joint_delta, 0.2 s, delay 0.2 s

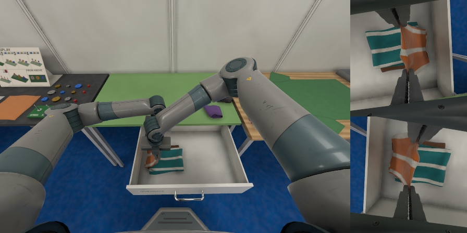R joints 90 -1 -121 107 79 -58 111, 431 93 811, 0 5 -100, 2 -100 -5, 4. L joints 68 26 -88 102 68 -89 -103, 556 94 811, 0 5 -100, -1 100 5, 4. Torso joints 742. Base. Head 0 48. Camera 135 1 1465, 67 0 -75, 0 -100 0

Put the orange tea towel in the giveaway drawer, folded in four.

R471584468548406567504502 L492406465422473467529496 B500500500
